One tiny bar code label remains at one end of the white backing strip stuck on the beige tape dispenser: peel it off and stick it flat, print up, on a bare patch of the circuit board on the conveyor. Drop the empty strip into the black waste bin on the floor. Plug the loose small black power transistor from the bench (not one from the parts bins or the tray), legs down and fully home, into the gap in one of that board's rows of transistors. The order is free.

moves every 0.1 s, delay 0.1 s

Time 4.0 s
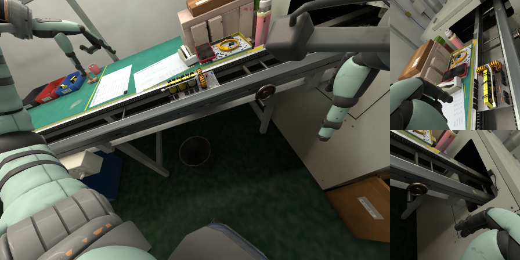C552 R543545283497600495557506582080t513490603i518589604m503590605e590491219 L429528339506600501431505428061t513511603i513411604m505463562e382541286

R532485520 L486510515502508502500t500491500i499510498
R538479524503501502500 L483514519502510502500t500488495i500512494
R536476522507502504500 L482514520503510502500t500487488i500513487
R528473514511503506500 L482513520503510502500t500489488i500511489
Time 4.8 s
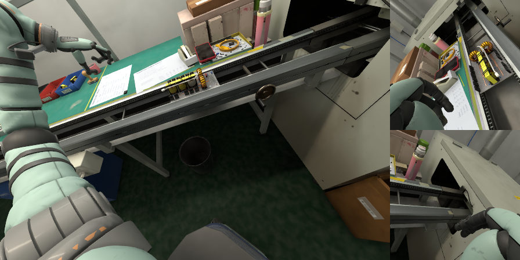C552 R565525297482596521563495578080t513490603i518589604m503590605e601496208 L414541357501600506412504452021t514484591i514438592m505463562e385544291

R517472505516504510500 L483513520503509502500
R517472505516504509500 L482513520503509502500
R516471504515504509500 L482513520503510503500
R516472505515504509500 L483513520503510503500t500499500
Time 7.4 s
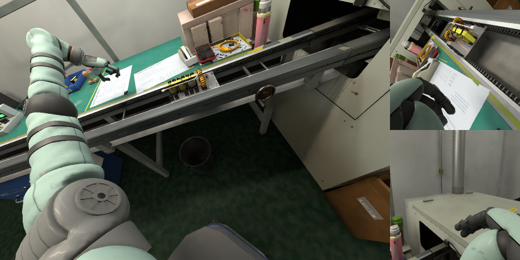C552 R580499304463566565575480563080t513490603i518589604m503590605e609504198 L397562378498599514402500482017t514481590i514440591m505463562e399540306

L500515497e497517498
L500503496
R500499497
L501498498
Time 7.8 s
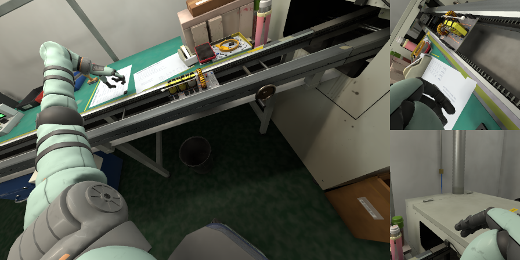C552 R580499304463566565575480563080t513490603i518589604m503590605e609503198 L397568378498599514402500482017t514481590i514440591m505463562e397544305

hold
hold
hold
hold
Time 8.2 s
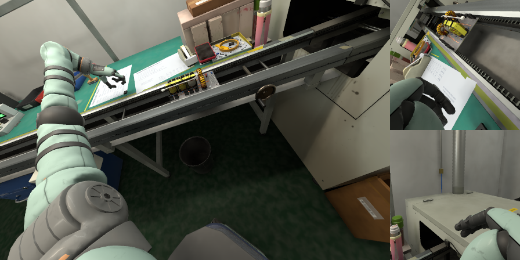C552 R580499304463566565575480563080t513490603i518589604m503590605e609503198 L397568378498599513402500482017t514481590i514440591m505463562e398544305

L501497496
L502497495
L502497496
hold
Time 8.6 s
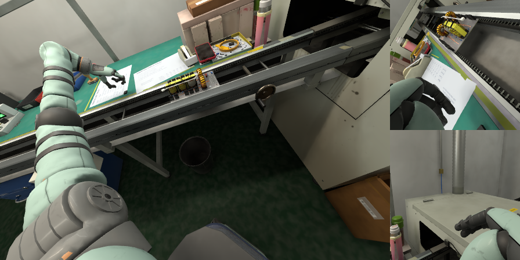C552 R580499304463566565575480563080t513490603i518589604m503590605e609503198 L398568377498599514402500482017t514481590i514440591m505463562e397544304

hold
L499509498
L498518499
L498517499
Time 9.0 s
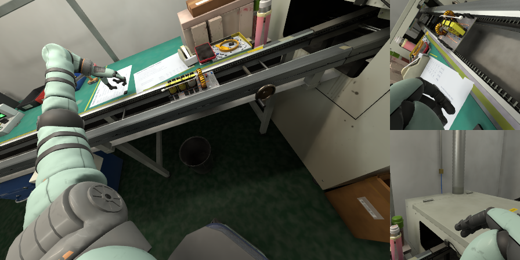C552 R580499304463566565575480563080t513490603i518589604m503590605e609503198 L397571377498599514402500482017t514481590i514440591m505463562e396545304

L499511498
L500507498
L501504498
L501504498
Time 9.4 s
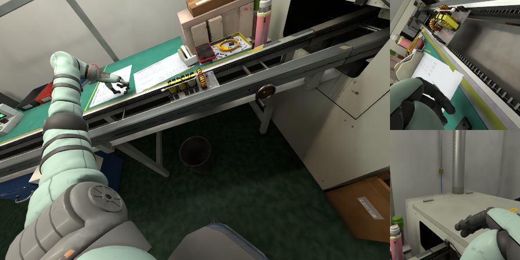C552 R580499304463566565575480563080t513490603i518589604m503590605e609503198 L397577378498599513402500482017t514481590i514440591m505463562e396549304

L501504498
hold
L500499497
hold
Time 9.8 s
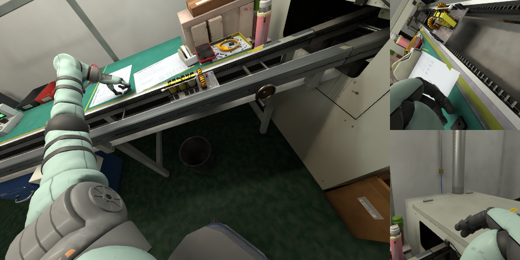C552 R580499304463566565575480563080t513490603i518589604m503590605e609503198 L397578378498599514402500482017t514481590i514440591m505463562e396550303

hold
hold
L501499498
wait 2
L500499498
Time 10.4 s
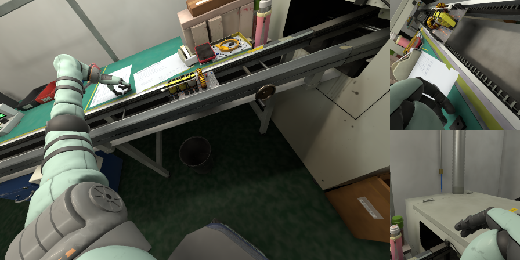C552 R580499304463566565575480563080t513490603i518589604m503590605e609503198 L397579378498599514402500482017t514481590i514440591m505463562e396550303

hold
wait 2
L501498498
L502499500
L502500501
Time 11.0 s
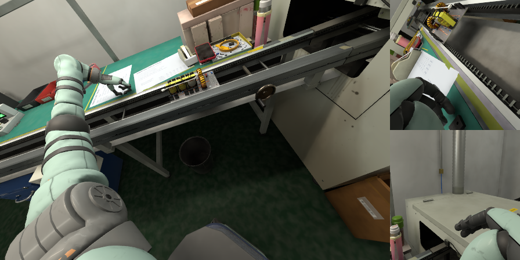C552 R580499304463566565575480563080t513490603i518589604m503590605e609503198 L397579378498599514402500482017t514481590i514440591m505463562e396550303

hold
L501498498
hold
L500499498
Li500500501
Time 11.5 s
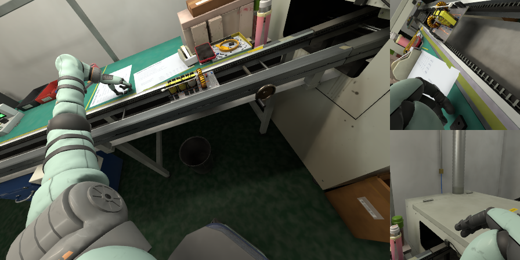C552 R580499304463566565575480563080t513490603i518589604m503590605e609503198 L397579379498599514402500482016t514481590i514441591m505463562e397550304

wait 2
Lt500495500i500505500
L500499497
hold
L500499497i500505500
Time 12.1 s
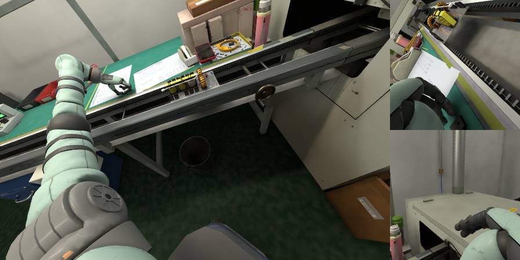C552 R580499304463566565575480563080t513490603i518589604m503590605e609503198 L397579378498599514402500482010t514477591i514445591m505463562e397550304

Lt500498500
Li500504501
Lt500497500i500504501
Li500505501
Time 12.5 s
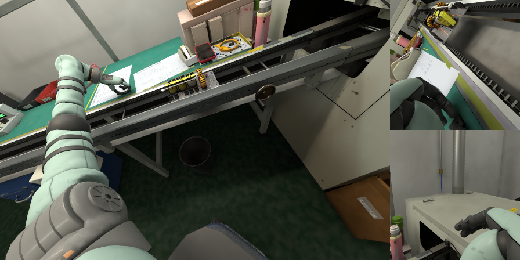C552 R580499304463566565575480563080t513490603i518589604m503590605e609503198 L397579378498599514402500482006t514475591i515448592m505463562e396551304

Lt500501500i500501500
Lt500499499i500502499m500500499
Lt501497498i501504498m500500497
Li501504498
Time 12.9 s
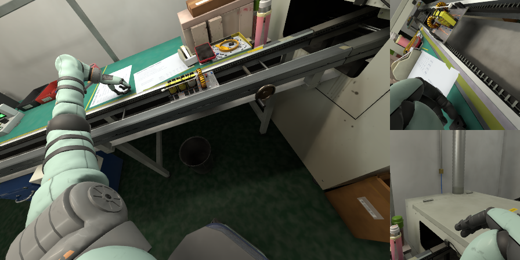C552 R580499304463566565575480563080t513490603i518589604m503590605e609503198 L397579378498599513402500482005t514474590i515450591m505463561e396551304

Lt501496498i501504498m500500497
L500494498m500500497
L500487498
L501483498m500500497
